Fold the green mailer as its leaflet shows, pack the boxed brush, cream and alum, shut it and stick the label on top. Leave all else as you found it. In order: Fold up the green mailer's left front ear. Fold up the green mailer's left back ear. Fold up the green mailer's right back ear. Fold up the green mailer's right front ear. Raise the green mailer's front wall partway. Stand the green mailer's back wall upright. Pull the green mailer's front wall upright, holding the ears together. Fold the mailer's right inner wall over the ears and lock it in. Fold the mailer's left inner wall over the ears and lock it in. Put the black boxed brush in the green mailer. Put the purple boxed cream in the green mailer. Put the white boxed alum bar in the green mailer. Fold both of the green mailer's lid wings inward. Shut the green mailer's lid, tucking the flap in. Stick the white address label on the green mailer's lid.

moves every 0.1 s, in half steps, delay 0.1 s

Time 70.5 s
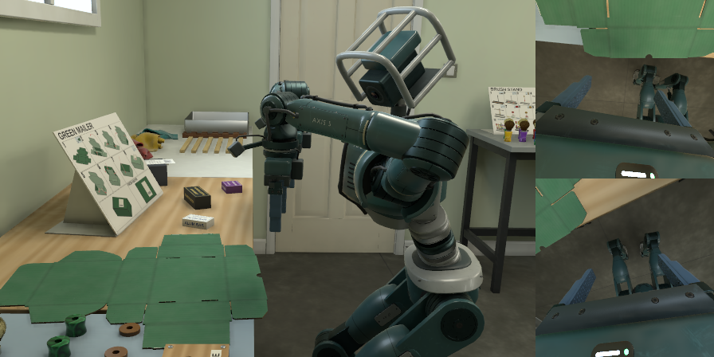C513 R516581589500600500512500599110e513536663 L507581508500600499511501599110e566537463

hold
B500502501
B500505503
B501511507
B502516510
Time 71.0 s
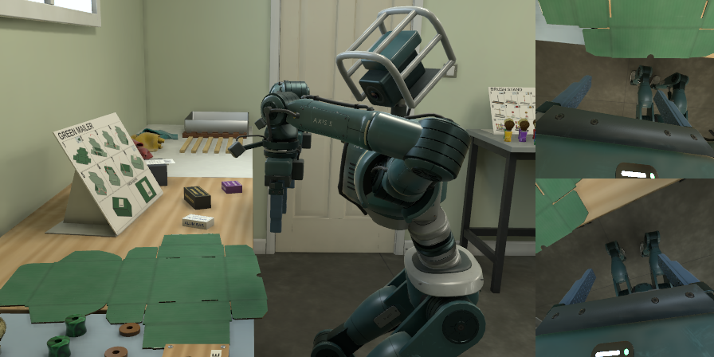C513 R516581587500600500512500599110e512536661 L507581506500600499511501599110e566537462

B502521513
B501526516
B502529518
B502532519
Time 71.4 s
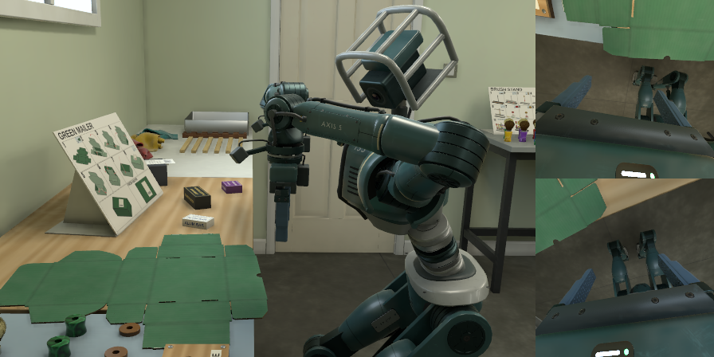C513 R514581574500600500507500600110e508537649 L509581492500600499506501600110e570537453

B502534521
B502535522
B502535522
B502534521
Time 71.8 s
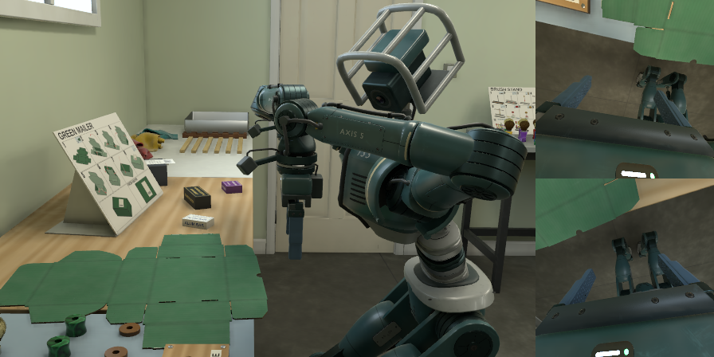C513 R513581554500600500501500600110e502536629 L513581472500600499500501600110e576537437

B502533520
B502531519
B502529518
B502525516
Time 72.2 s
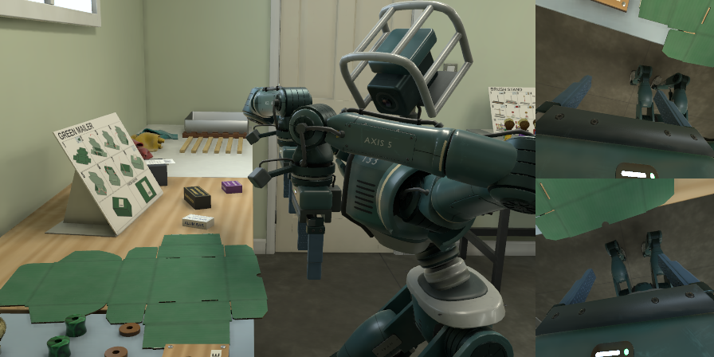C513 R513581535500600500494500600110e497536609 L518581453500600499493501600110e584537422

B502520513
B501515510
B501511506
B500506503
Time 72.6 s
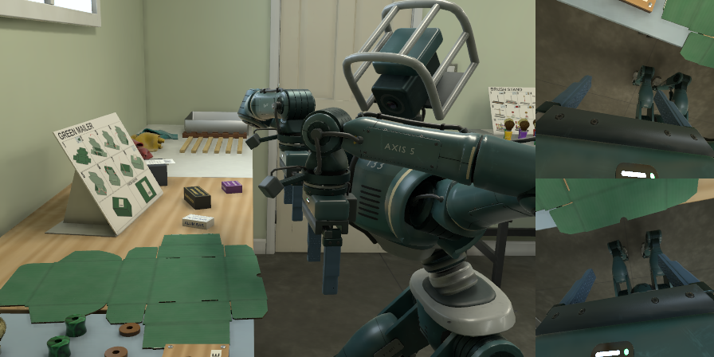C513 R514581523500600500491500600110e495536594 L522581442500600499490501599110e590537411

hold
hold
hold
hold
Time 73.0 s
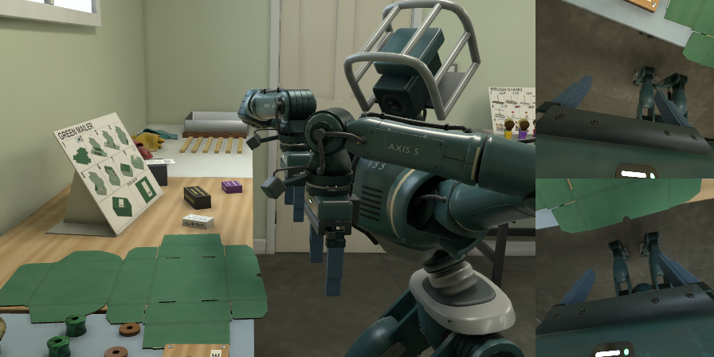C513 R514581523500600500490500600110e495536594 L522581441500600499489501599110e590537411

hold
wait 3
L499502498503498501500
L498504497505496501500
L498504497508494502500
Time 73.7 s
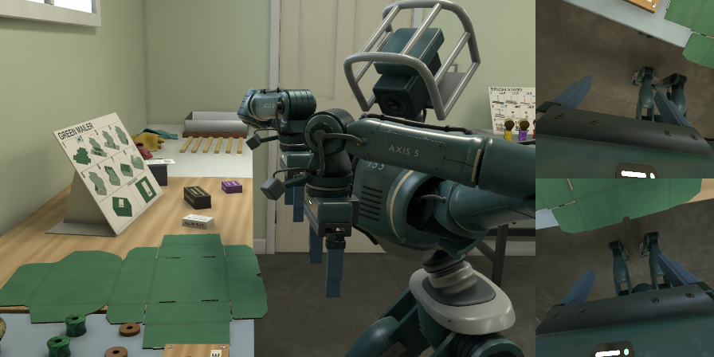C513 R514581523500600500490500600110e495536594 L522582441500600501488499599110e590538410

L498506497509492504500
L496508498512490504500
L492510498514490503500e502540487
L488512500516492504500e496546486
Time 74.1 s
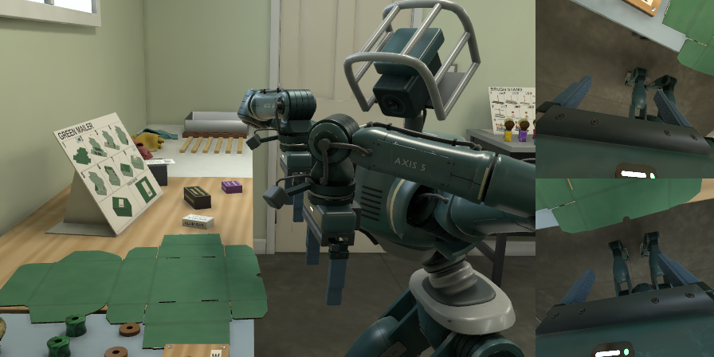C513 R514581523500600500490500600110e495536594 L521583440497600509482491598110e591543409

L489514504518492503500e495548487
L485516509518492503500e487554487
L478516513520494502500e478556487
L475516520520496502500e472552489
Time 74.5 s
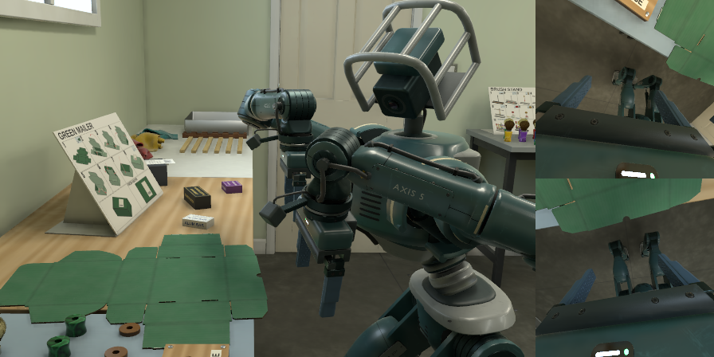C513 R514581523500600500490500600110e495537594 L518586442493597523477476594110e590554406

L472514526519498500500e464550491
L467510534516500500500e452548494
Re500500500 L465510539515504498500e444542496
L461506544512506497500e438532498
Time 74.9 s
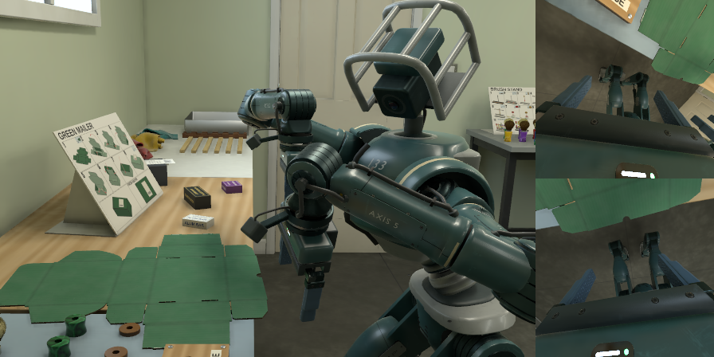C513 R514581523500600500490500600110e495536594 L510590449494592538476462589110e578568404

L460500550508508498500e431522502
L461498551503510498500e427510507
L464494552501510497500e429498510
L466490553496510498500e427488514
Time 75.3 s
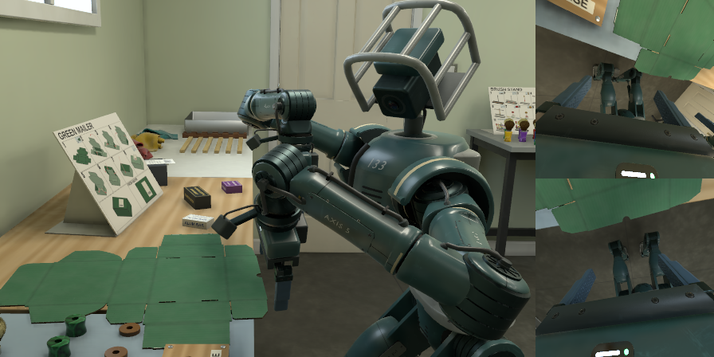C513 R514581523500600500490500600110e495537594 L503590459498591541481459589110e566570405

L468488552492510498500e429480517
Re500498500 L471486548487510498500e433470521
L476486545486508499500e440460524
L477484539483506499500e447454525
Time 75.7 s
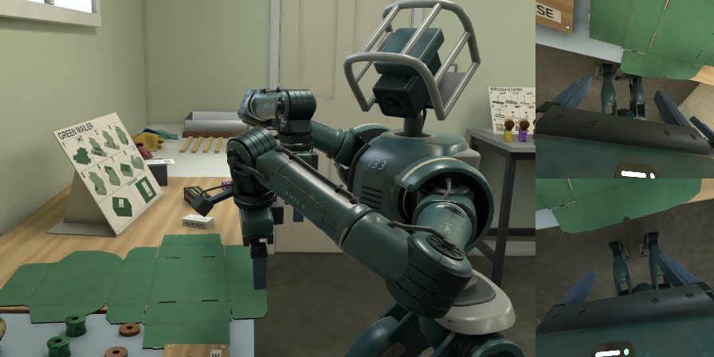C513 R514581523500600500490500600110e495536594 L496587471503594534487467593110e550566409

L480482533481506500500e452448529
L483484526480504502500e461450528
L485484521480502502500e469454526
L487484517480500502500e473450528
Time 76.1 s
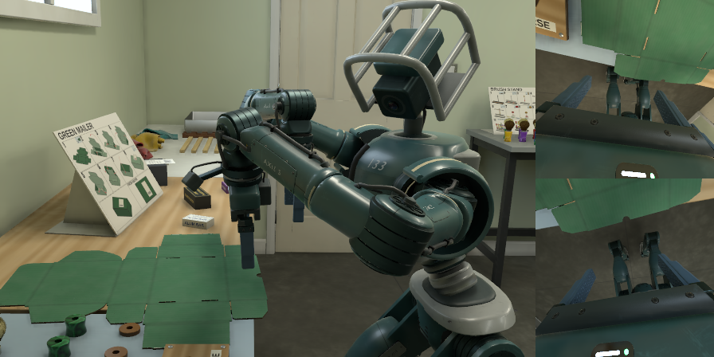C513 R514581523500600500490500600110e495537594 L492583478504598520491481598110e539555415

L488486512481498504500e482454525
L489488509483498503500e487460522
L491488505486498504500e491464520
L492490502488498503500e493472516
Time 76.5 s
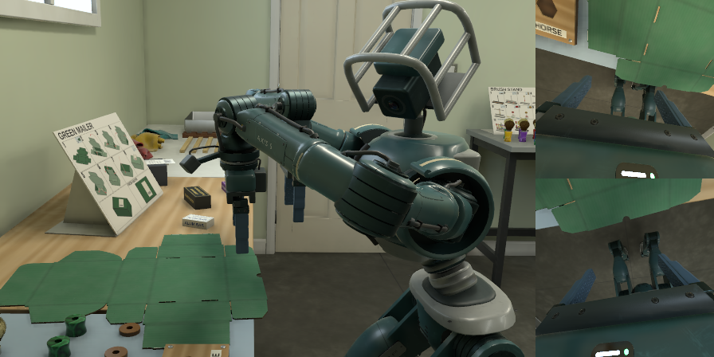C513 R514581523500600500490500600110e495537594 L489580480502600506490494599110e535545421

L496492500492500502500e495484510
L498496501496500500500e499488505
L498498501498500501500
hold
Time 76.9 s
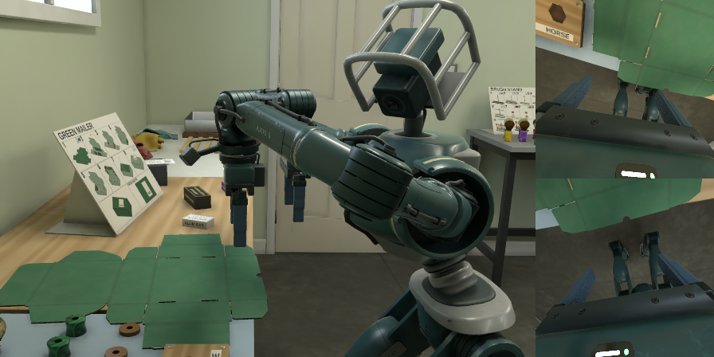C513 R514581523500600500490500600110e495536594 L488578480500600500489500599110e534540423

L500500500
hold
R500500500500500500460 L500500500500500500460
R481510511500500500460 L500512516500500500460
R453526526500500500460 L501532541500500500460
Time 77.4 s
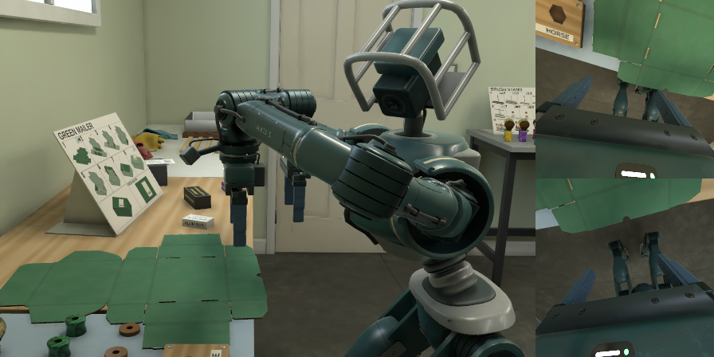C513 R514581523500600500490500600106e495536594 L488578480500600500489500599107e534540423

R436538536500500500460 L499544557499500498460
R432540538500498500460 L499546561500500500460
R432538538500498500467 L501544560500500500465
R432538538 L502544557
